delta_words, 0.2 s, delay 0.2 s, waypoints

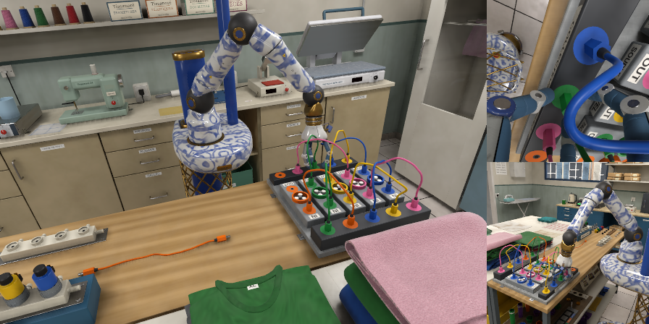R 233 547 950, 3 98 -20, 16 -20 -97, 41, tips 0 -27 146, 28 15 148, -23 14 146. Base. Camera 612, -3 48 88, 100 7 0

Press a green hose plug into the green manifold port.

R left 2 up 39 away 21 tipaway 0 close 3t500500501i496498499m501499500 B500500500
